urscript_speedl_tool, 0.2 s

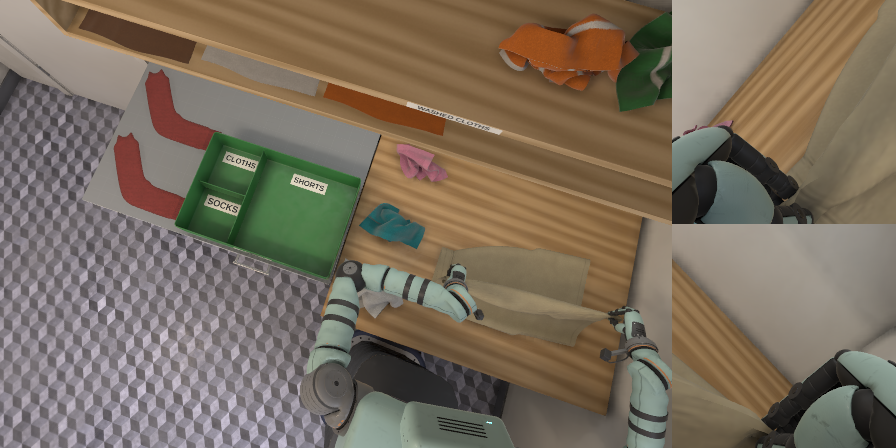R 760 1101 -23, 8 97 22, 33 -23 91, 0, tips 12 28 105, 18 39 105, 4 42 106. L 350 1192 82, -2 100 -6, -34 -6 -94, 1, tips 14 -30 105, 18 -44 106, 2 -43 104. Base. Camera 2073, 0 98 21, 100 0 0

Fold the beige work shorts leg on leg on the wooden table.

speedl(in_tool([0.003, 0.064, 0.079, 0.42, -0.01, -0.06]), a=5) # right
rq_move(255) # right
set_thumb([0.000, 0.000, 0.000]) # right
set_index([0.000, 0.000, 0.000]) # right
set_middle([0.000, 0.000, 0.000]) # right
speedl(in_tool([-0.005, -0.026, 0.024, -0.21, 0.01, -0.09]), a=5) # left
rq_move(255) # left
set_thumb([0.000, 0.000, 0.000]) # left
set_index([0.000, 0.000, 0.000]) # left
set_middle([0.000, 0.000, 0.000]) # left
set_base([0.000, 0.000, 0.00])
